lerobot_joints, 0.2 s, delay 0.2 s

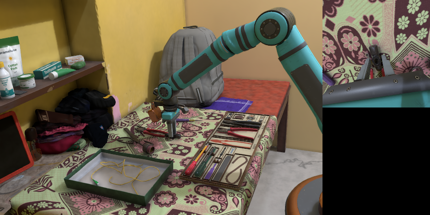R joints 47 29 97 0 54 -10, 607 -583 26, 0 0 -100, 61 80 0, 32. Base. Camera 931 830 725, -18 -91 -36, -97 23 -8
{"j1.pos": 46.9, "j2.pos": 28.7, "j3.pos": 97.3, "j4.pos": 0.0, "j5.pos": 53.7, "j6.pos": -9.6, "grip.pos": 29, "forward.pos": 0.0, "left.pos": 0.0, "turn_left.pos": 0.0}

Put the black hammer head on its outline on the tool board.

{"j1.pos": 46.9, "j2.pos": 29.0, "j3.pos": 97.5, "j4.pos": 0.0, "j5.pos": 53.3, "j6.pos": -9.6, "grip.pos": 22, "forward.pos": 0.0, "left.pos": 0.0, "turn_left.pos": 0.0}
